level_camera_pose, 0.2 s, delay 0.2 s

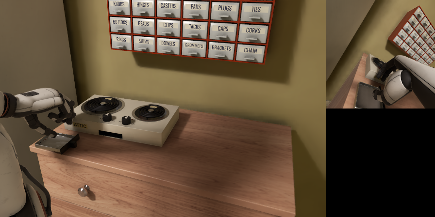R -337 442 797, 24 91 35, 53 -42 74, 40, tips 21 36 177, 34 97 178, 9 97 178, -14 58 94, -30 55 84. Base. Camera 505, 0 43 90, 100 0 0
R416611449524591535553458574040t500500500i500500500m500500500r500500500l500500500 B500500500

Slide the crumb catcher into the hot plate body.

R416616449524591535553458574039l501500500
